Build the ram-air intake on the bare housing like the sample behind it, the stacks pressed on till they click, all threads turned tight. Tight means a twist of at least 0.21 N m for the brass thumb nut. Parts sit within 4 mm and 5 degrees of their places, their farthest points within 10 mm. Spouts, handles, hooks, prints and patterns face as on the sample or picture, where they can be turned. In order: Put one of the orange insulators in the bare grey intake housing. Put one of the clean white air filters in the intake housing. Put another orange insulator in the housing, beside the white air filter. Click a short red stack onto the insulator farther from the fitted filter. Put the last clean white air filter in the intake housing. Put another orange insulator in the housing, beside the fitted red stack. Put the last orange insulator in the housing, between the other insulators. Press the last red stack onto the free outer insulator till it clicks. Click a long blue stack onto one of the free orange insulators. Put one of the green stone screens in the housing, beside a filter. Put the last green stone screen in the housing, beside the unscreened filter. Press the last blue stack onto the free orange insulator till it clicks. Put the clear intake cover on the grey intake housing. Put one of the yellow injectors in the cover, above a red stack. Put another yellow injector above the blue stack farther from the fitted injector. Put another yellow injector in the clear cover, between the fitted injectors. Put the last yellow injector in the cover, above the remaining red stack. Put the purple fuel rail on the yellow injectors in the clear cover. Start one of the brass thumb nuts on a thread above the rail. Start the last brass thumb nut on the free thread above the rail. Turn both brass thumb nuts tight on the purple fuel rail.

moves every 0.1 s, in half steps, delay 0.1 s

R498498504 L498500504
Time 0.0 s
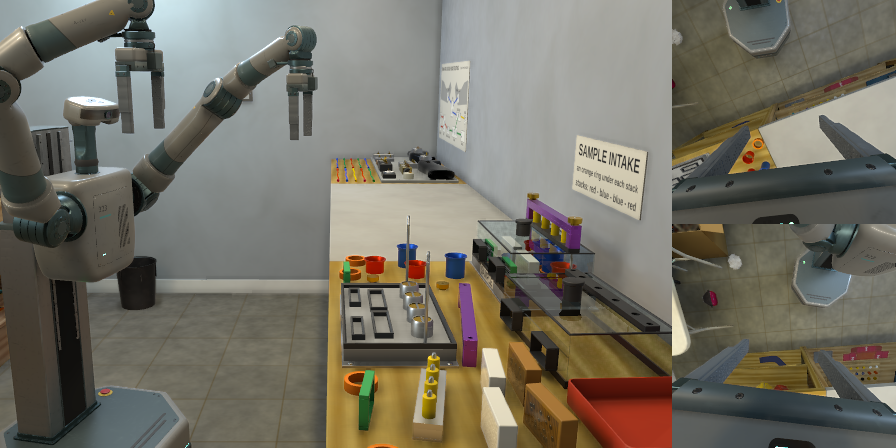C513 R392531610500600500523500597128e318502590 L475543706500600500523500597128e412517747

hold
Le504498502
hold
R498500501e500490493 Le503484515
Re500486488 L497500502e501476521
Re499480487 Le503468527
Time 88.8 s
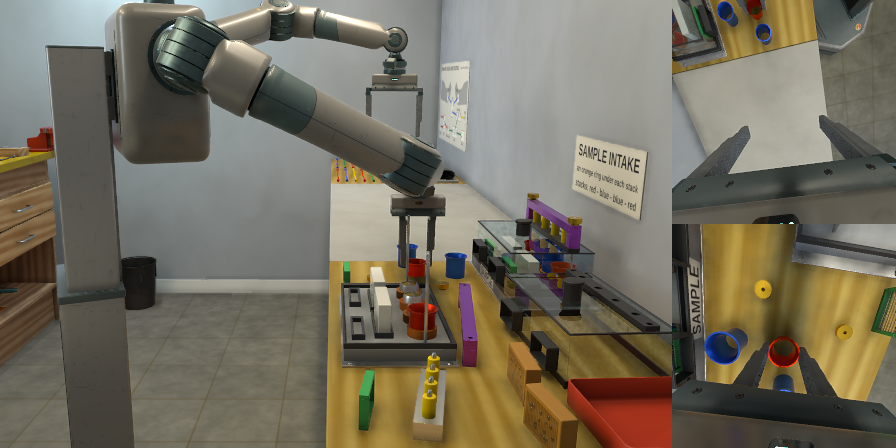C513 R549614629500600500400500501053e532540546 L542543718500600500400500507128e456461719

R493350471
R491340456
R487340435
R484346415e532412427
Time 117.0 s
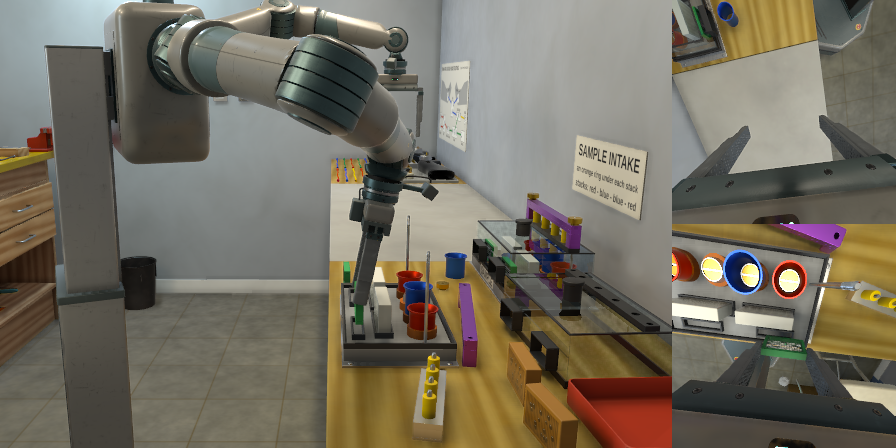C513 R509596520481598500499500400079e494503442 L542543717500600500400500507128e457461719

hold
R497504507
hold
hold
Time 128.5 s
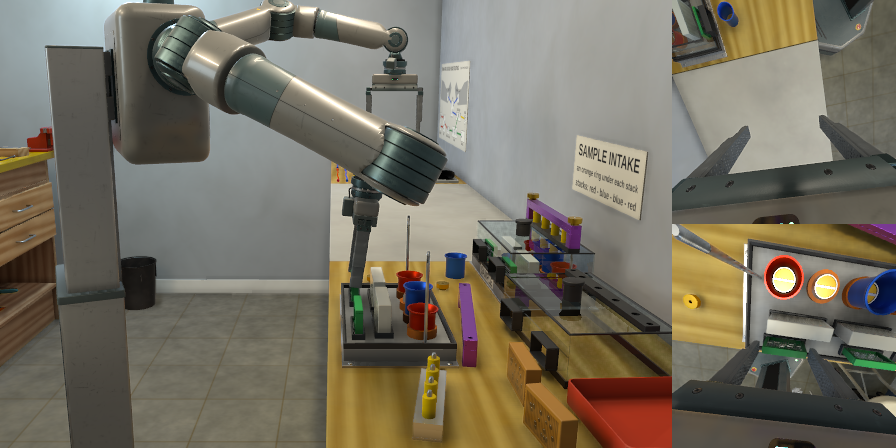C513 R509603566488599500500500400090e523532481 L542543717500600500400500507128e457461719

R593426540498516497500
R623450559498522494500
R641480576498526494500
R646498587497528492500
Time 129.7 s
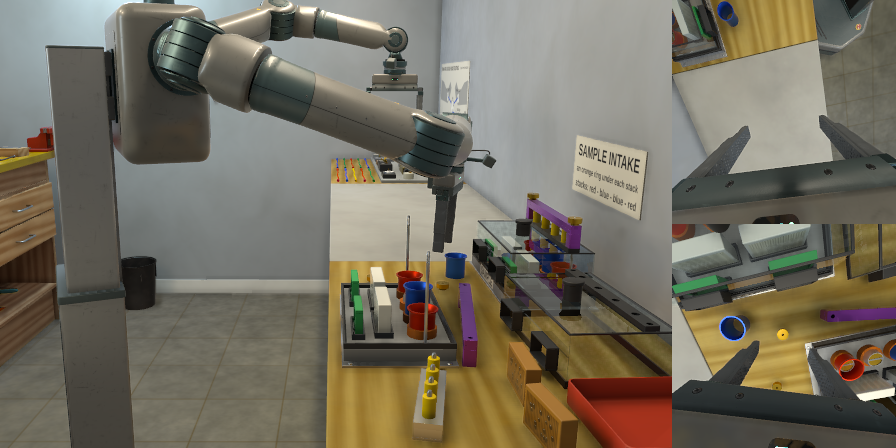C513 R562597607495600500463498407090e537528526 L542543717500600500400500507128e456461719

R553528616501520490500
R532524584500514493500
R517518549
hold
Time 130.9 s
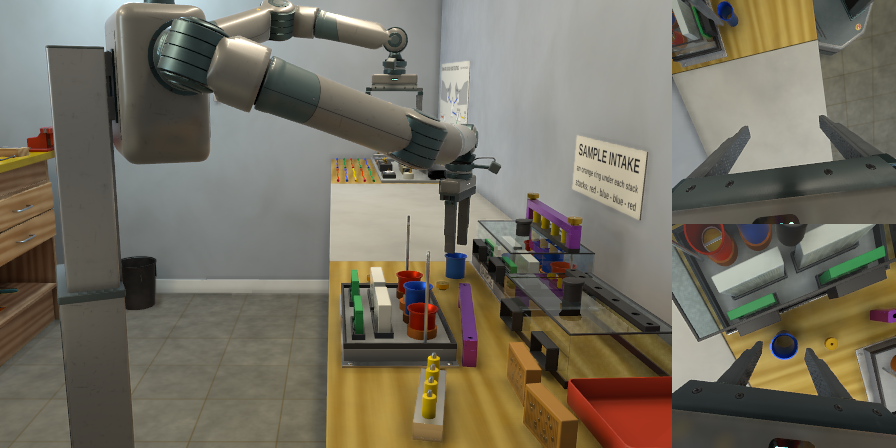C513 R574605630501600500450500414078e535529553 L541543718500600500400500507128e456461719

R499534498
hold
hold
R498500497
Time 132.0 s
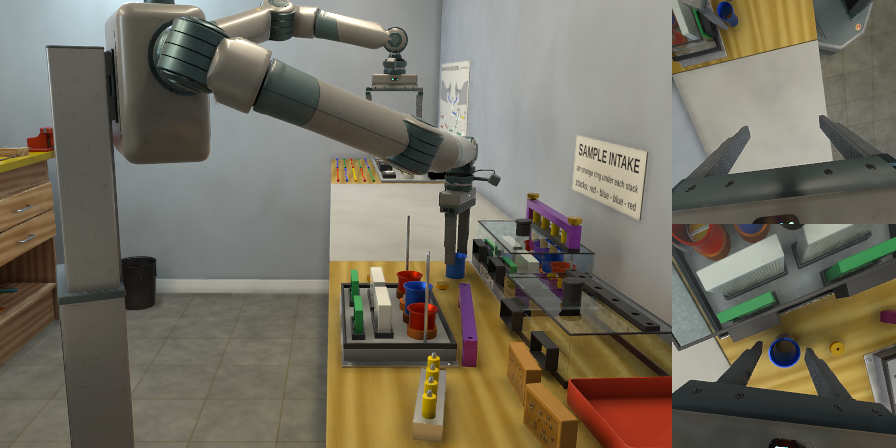C513 R574611630501600500450500414078e534532554 L542543718500600500400500507128e456461719

hold
hold
R499496498500500500460
R499496498500500500460
R499496498500500500460
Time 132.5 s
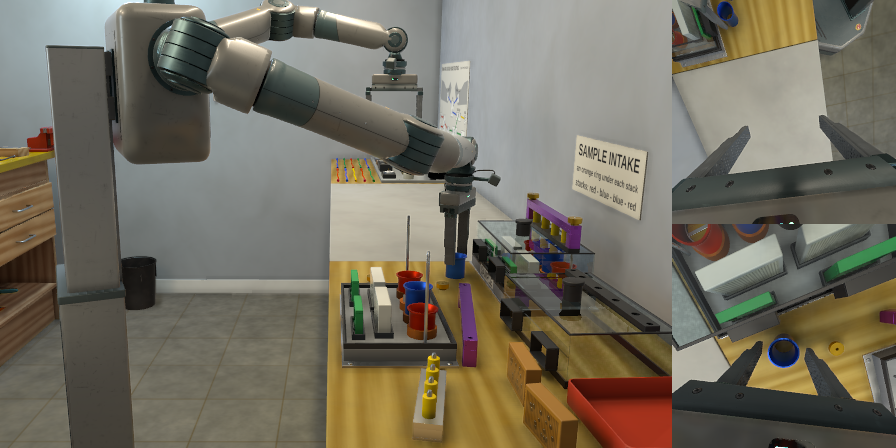C513 R574611629500600500450500414078e534532554 L542543718500600500400500507128e456461719

R498498497500500500460
R498498497500500500490
R496498498500500500490
R497498499500500500490
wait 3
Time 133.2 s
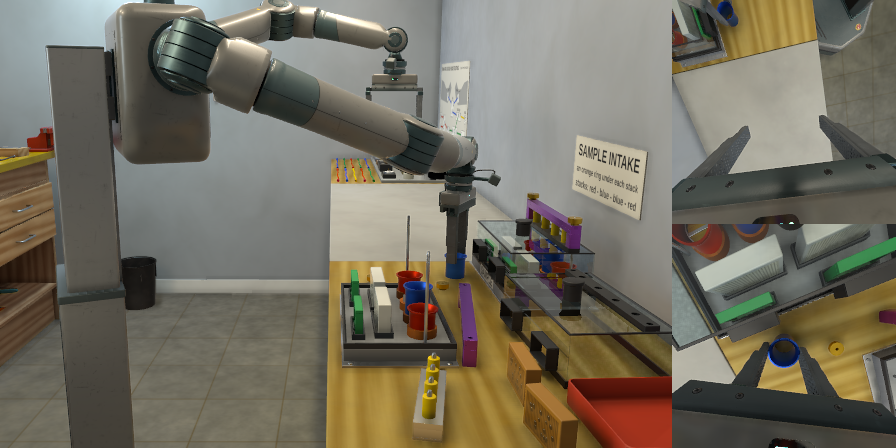C513 R574611630500600500450500414054e534532554 L542543717500600500400500507128e456461719

hold
R498498497
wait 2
R500478496
R499460487500502500500
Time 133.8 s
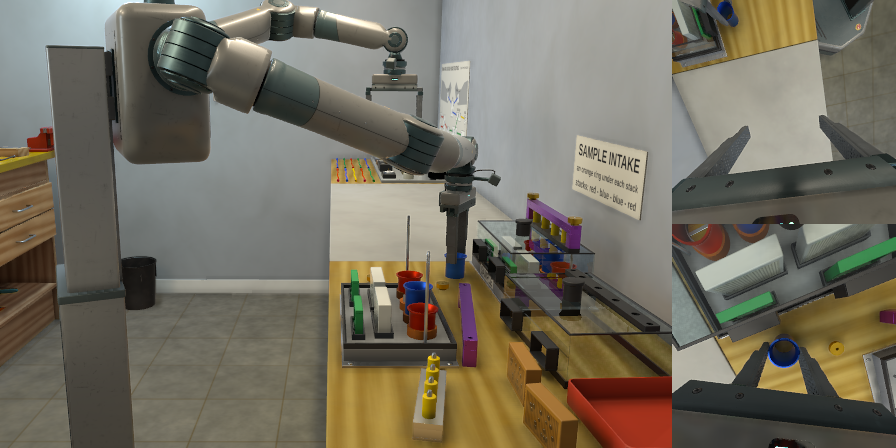C513 R574611629500600500450500414054e534532554 L542543718500600500400500507128e456461719

R499438451502512499500
R496428405502522499500
R492428365500532500500
R483434340501538502500
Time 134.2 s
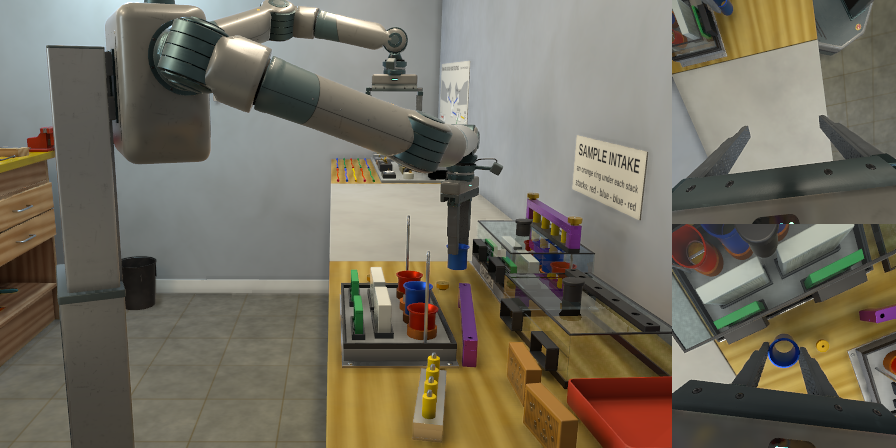C513 R573601619502600500442501419054e537529540 L542543718500600500400500507128e456461719

R470440331499544503500
R457446330499546503500e492482332
R441448334499546503500e479484335
R427450338499546503500e470480339
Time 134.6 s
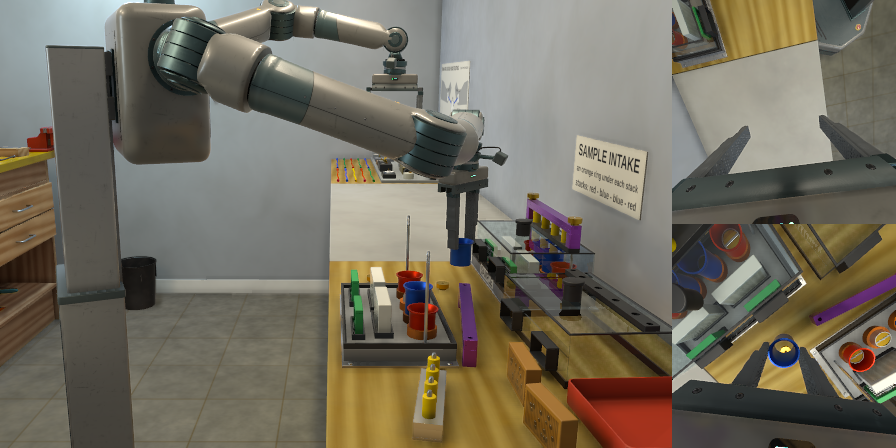C513 R568592592501600501424502435054e536527512 L542543717500600500400500507128e456461719

R414450344499546503500
R401452350498546501500
R389454360498546501500
R381464370498544504500
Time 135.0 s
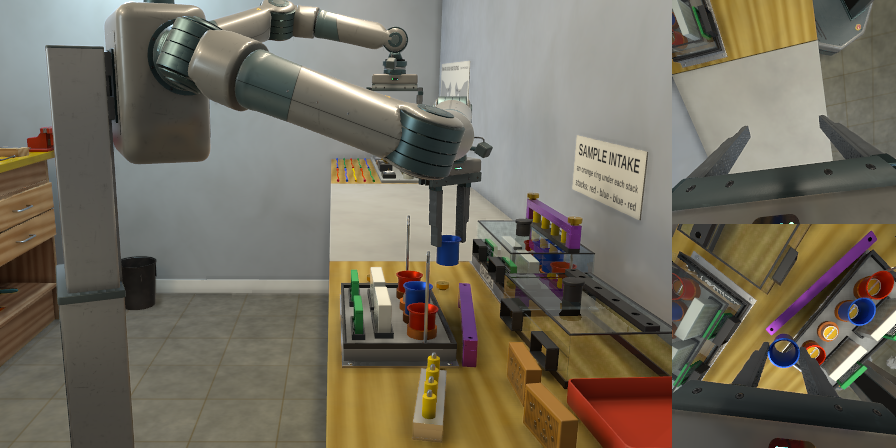C513 R556585571502600501412502453054e531524492 L542543717500600500400500507128e456461719

R391502394499538503500
R410542420498530504500
R441564452
R469564477
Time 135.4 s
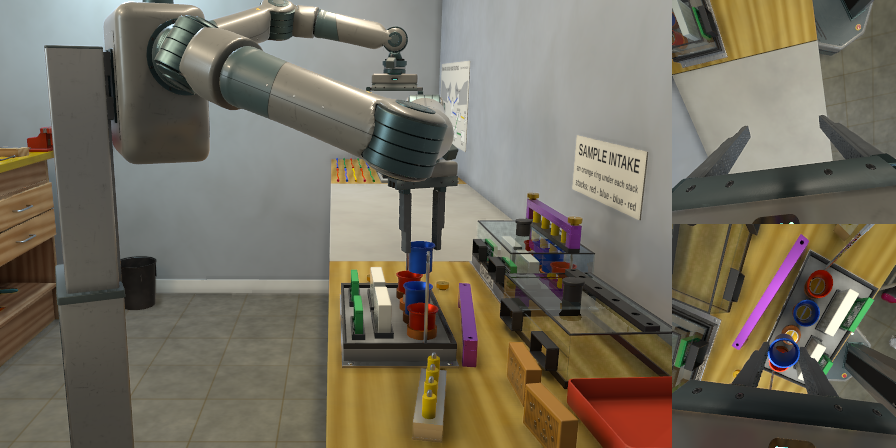C513 R540587555501600500404501472054e521522473 L541543717500600500400500507128e457461719

R486544493500504500500
R493524497
hold
hold
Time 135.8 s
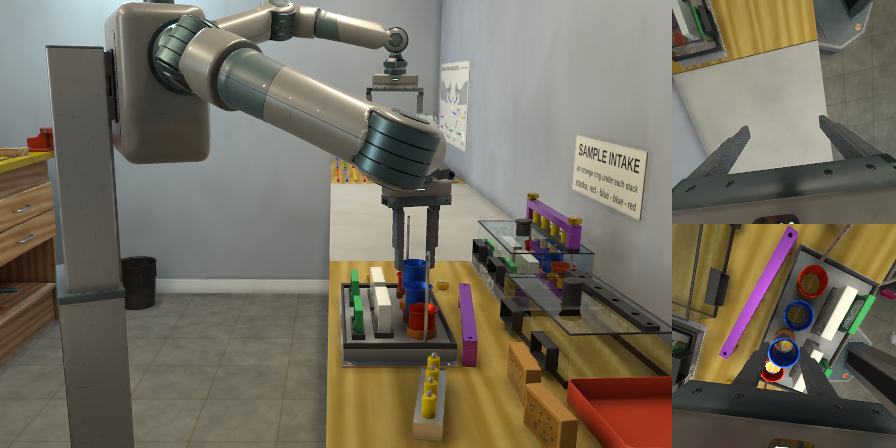C513 R538594553500600500403500475054e518525470 L542543717500600500400500507128e457461719

hold
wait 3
R499498503
R498498504
hold
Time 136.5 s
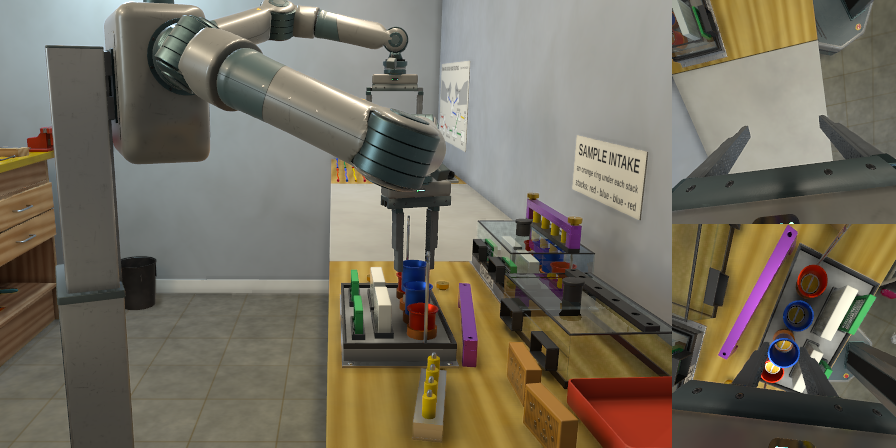C513 R538594553501600500403501475054e518525470 L542543717500600500400500507128e457461719

hold
hold
R498504501
R499512498
R499520498
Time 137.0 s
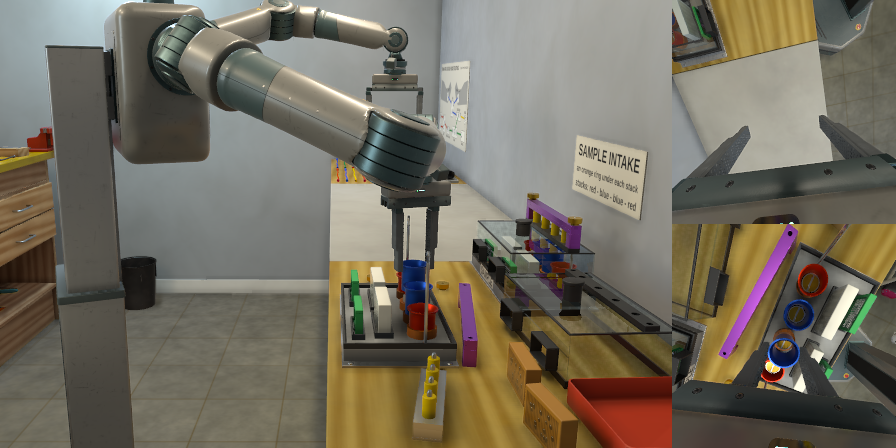C513 R538594554501600500403501475054e518526471 L542543717500600500400500507128e457461719

R497524499
R498528501
R497530502
R498530501
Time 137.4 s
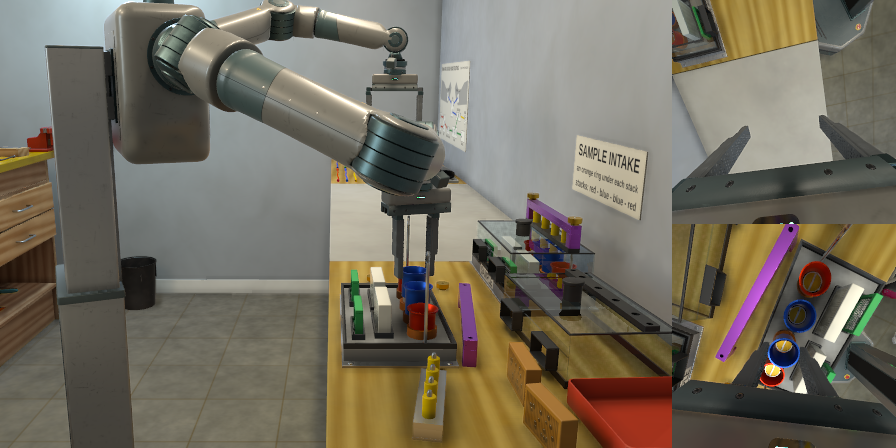C513 R538598553501600500403500475054e518527471 L542543717500600500400500507128e457461719

R497528499
R497526499
hold
R497516499
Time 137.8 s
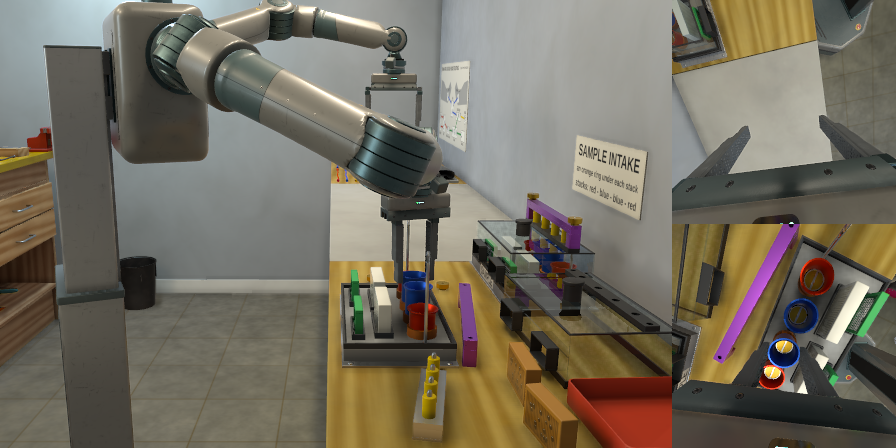C513 R538600553502600500403501475055e517528471 L541543717501600500400501507128e457461719

R497508499
R497504499
hold
hold
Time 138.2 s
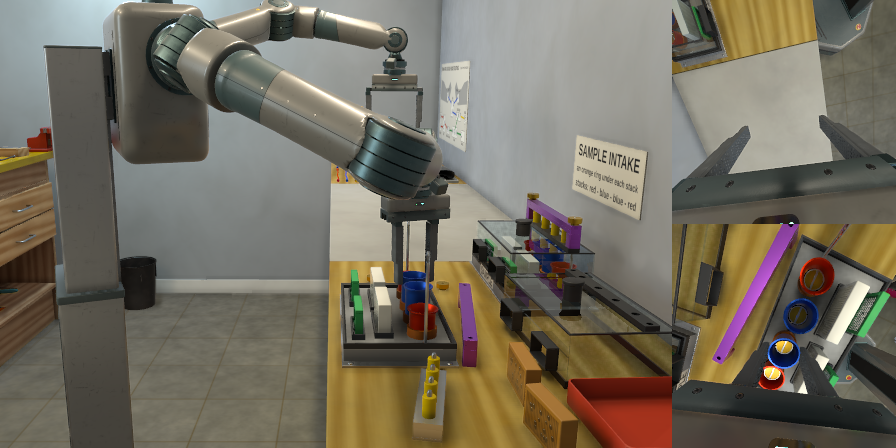C513 R538601553501600500403501475054e517528471 L542543717500600500400500507128e457461719

hold
R497498499500500500500
hold
hold
hold
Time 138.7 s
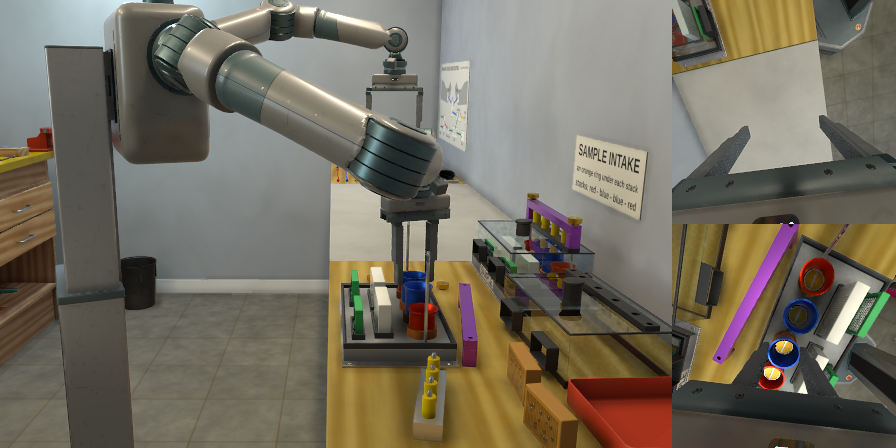C513 R538601553501600500403501475054e517528471 L542543717500600500400500507128e457461719

hold
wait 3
R497498499500500500511
hold
hold
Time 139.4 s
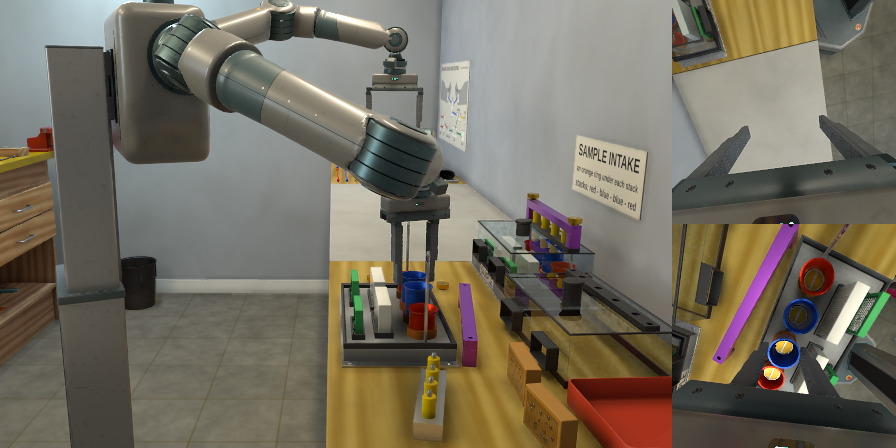C513 R538601553501600500403501475066e517528471 L542543717500600500400500507128e457461719

hold
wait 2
R498484501498500501500
R502466499
R517434494
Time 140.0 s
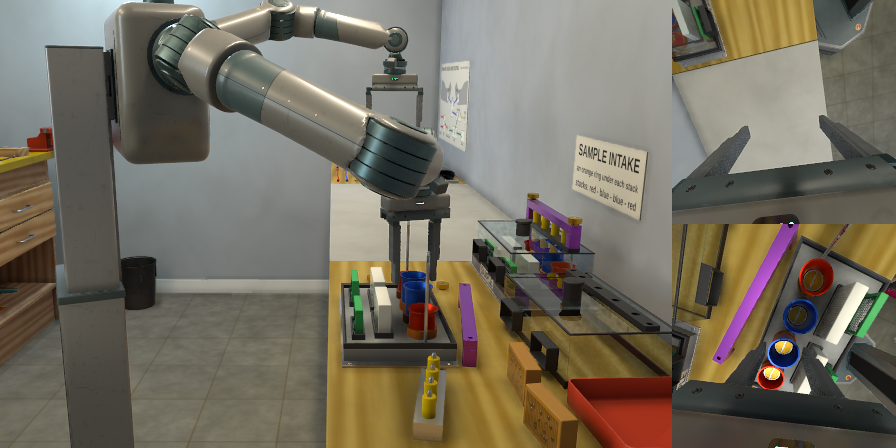C513 R538600553501600500403501475065e517528470 L542543717500600500400500507128e457461719

R539410482500502500500
R574412464500506500500
R606428446500510500500
R631450435501512502500
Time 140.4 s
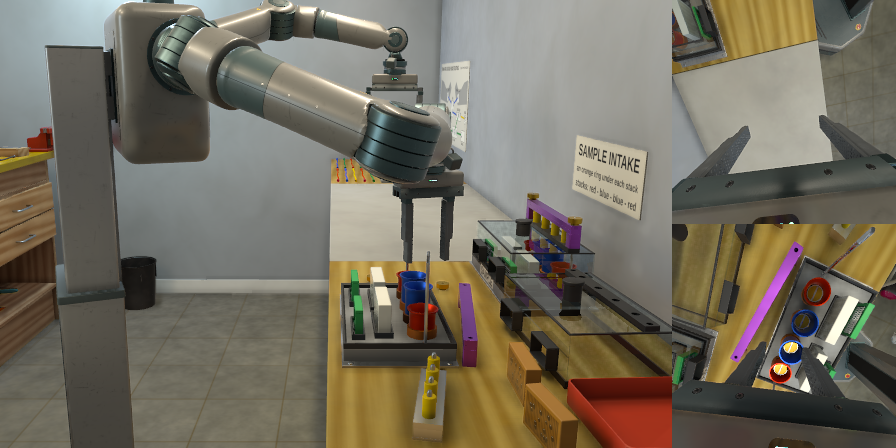C513 R545588550501600500403501476065e518523469 L542543717500600500400500507128e457461719

R643468430501512502500
R648480426500514500500
R649486425499514498500
R650490427501514497500
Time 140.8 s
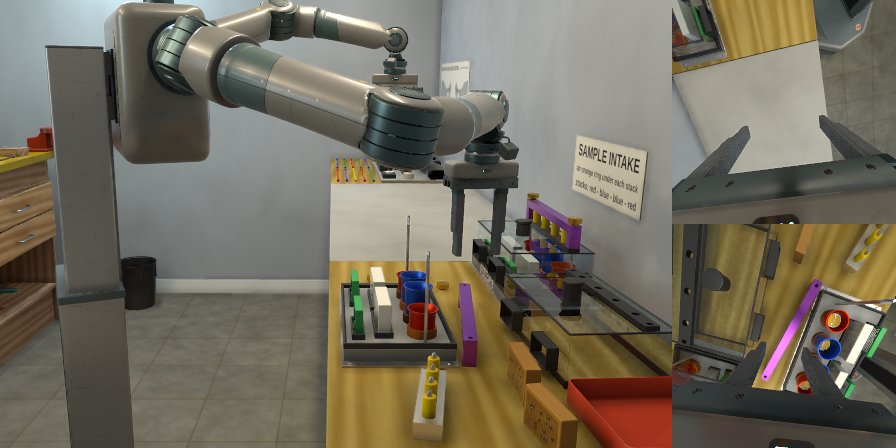C513 R568583539499600500401499483065e519518468 L542543717500600500400500507128e457461719

R649494428501514497500
R645498430501512497500
R635504432498512497500
R607508445498510497500
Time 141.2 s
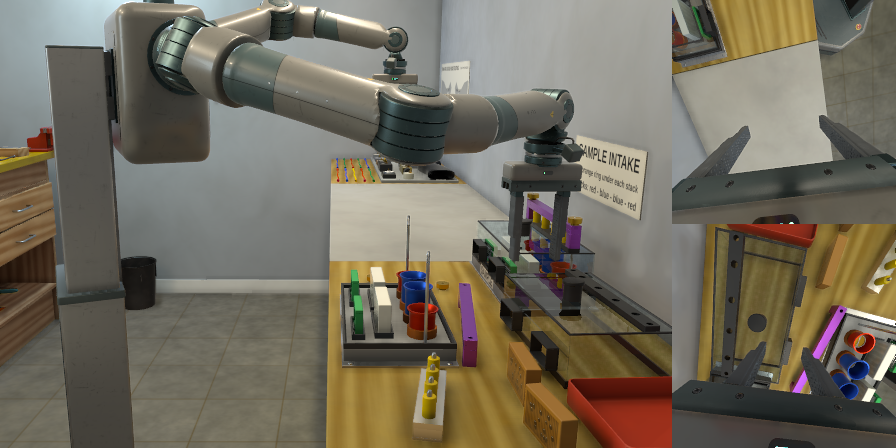C513 R592582527499600501400499491065e523517474 L542543717500600500400500507128e457461719

R575512461
R543510477498504497500
hold
hold
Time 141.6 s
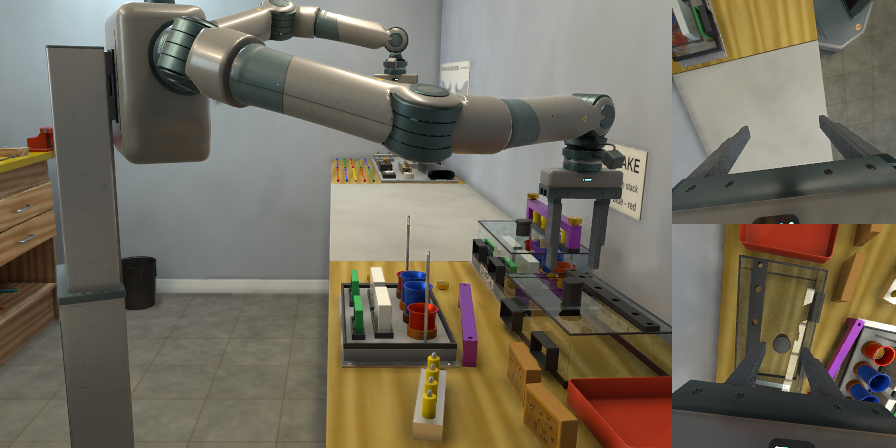C513 R605584521499600501400499495065e528516481 L542543717500600500400500507128e456461719

hold
hold
hold
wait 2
R495496503
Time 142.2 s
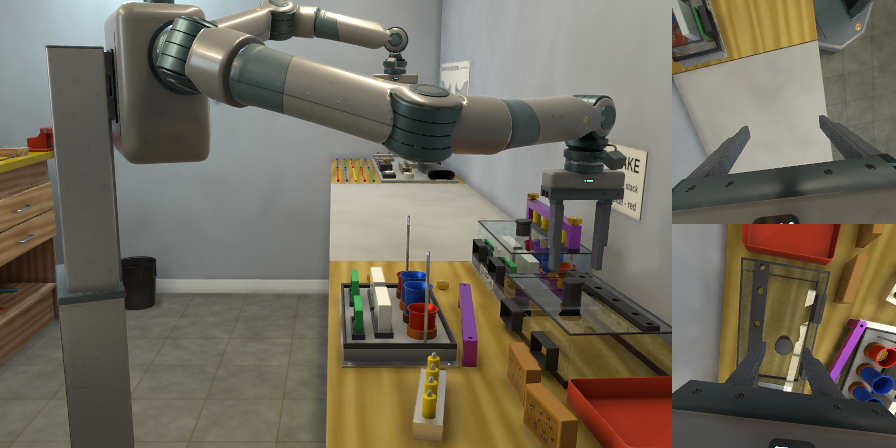C513 R605584521500600500400500495065e528517482 L542543717500600500400500507128e456461719

hold
hold
hold
R498510501500500500494
R498524501
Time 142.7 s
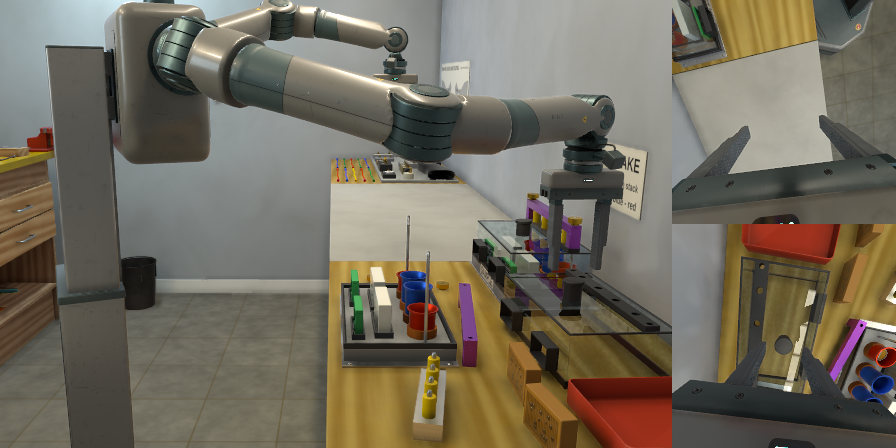C513 R605584521500600500400500495063e528517482 L542543717500600500400500507128e456461719

R497540502e504512514
R496550500
R497552499
R497544499
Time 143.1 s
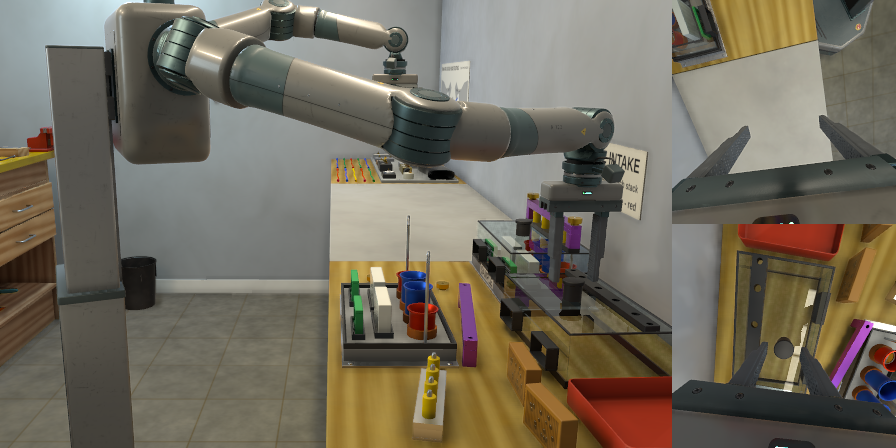C513 R605592521500600500400500495059e528519483 L542543717500600500400500507128e456461719

R497528499
R496514500
hold
hold
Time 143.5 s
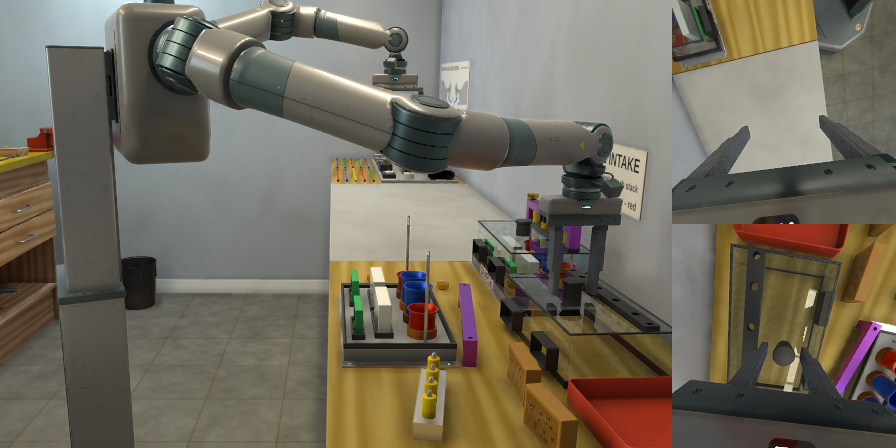C513 R605596521500600500400500495059e528521483 L542543717500600500400500507128e456461719

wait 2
R498496501500500500460
R498496501500500500460
R498496501500500500460
hold
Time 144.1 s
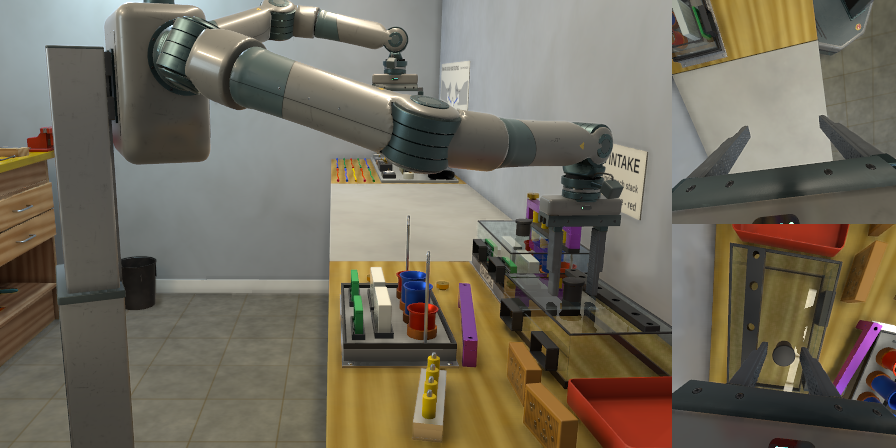C513 R605596521500600500400500495059e528521483 L542543717500600500400500507128e456461719

hold
R496496500500500500461
hold
hold
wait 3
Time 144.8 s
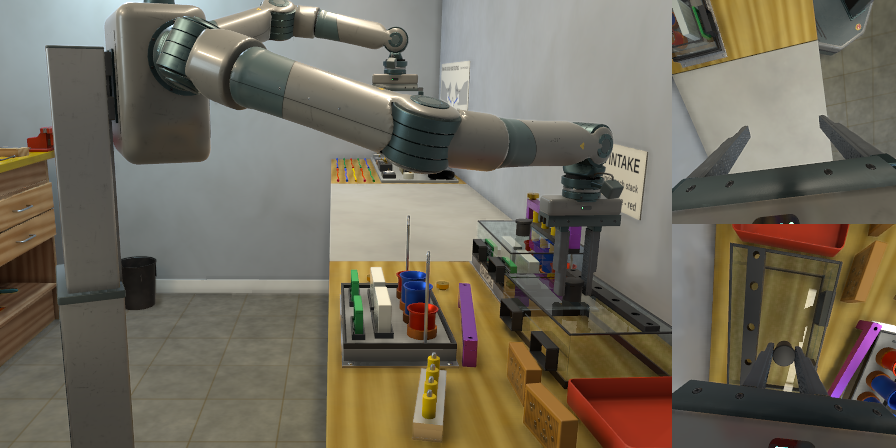C513 R605596521500600500400500495037e528521483 L542543717500600500400500507128e456461719

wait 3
R496476500
R496450500
R492404503
R484364505
R470332509
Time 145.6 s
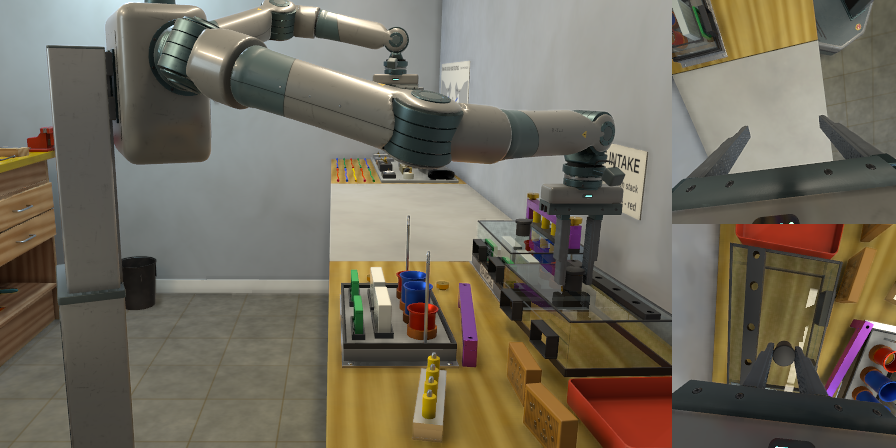C513 R605588521499600500400499495037e528519482 L542543717500600500400500507128e456461719

R454322513
R435324518e494436468
R414334525502502499500e489442464
R391352530e483444459
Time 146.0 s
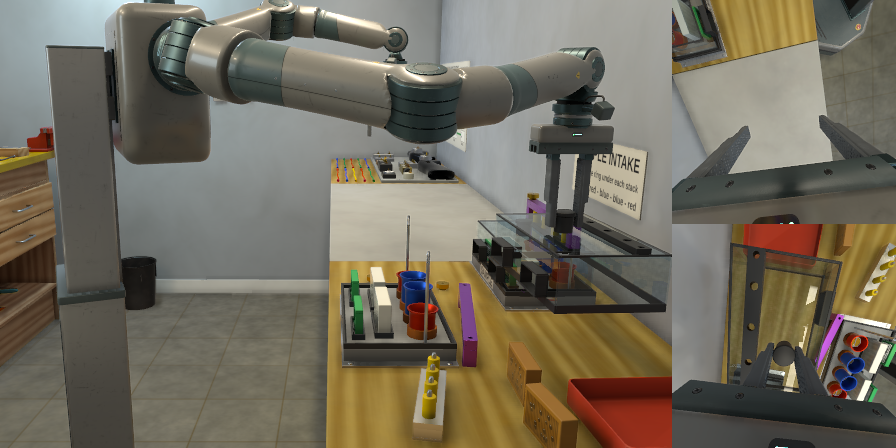C513 R598562523500600500400500495037e527509477 L542543717500600500400500507128e456461719

R369374537500502500500e473448451
R349404542500502500500e470450450
R335428547500502500500e469452451
R324454549e470468457
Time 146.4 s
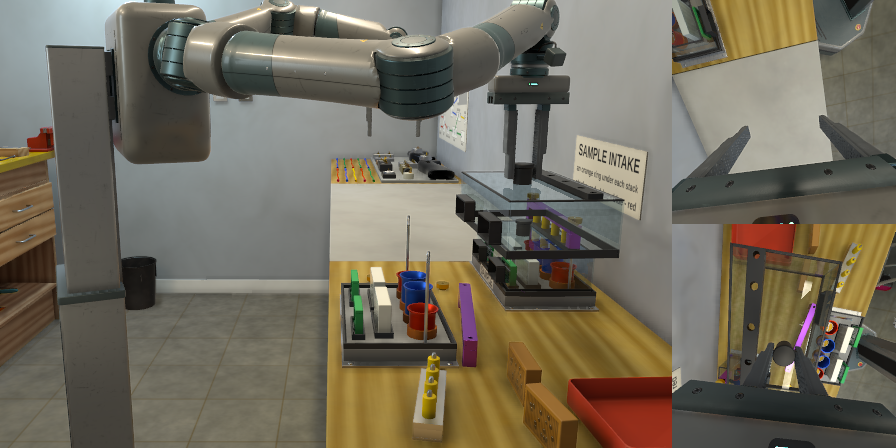C513 R578543529501600500400501497037e523500469 L542543717500600500400500507128e456461719

R318472550501502502500e475480469
R317484551e481490474
R318492553501502502500e491492489
R321500551501502502500e499498498
